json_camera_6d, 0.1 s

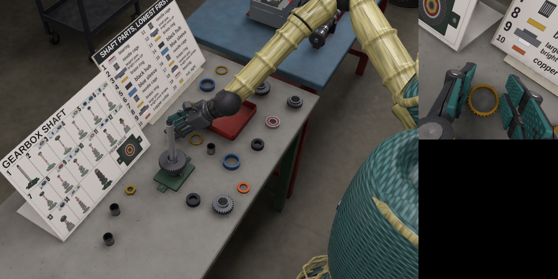R -118 -42 1577, -76 32 57, 16 -76 63, 46. Base. Camera 1223, 0 -64 -77
{"arm": {"position": [-0.118, -0.042, 1.577], "rotation": [-0.632, -0.565, -0.529, 0.155, -0.762, 0.629], "gripper": 0.046}, "base": [0.000, 0.000, 0.000]}

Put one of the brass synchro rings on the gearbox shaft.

{"arm": {"position": [-0.118, -0.047, 1.572], "rotation": [-0.633, -0.565, -0.529, 0.155, -0.762, 0.628], "gripper": 0.032}, "base": [0.000, 0.000, 0.000]}
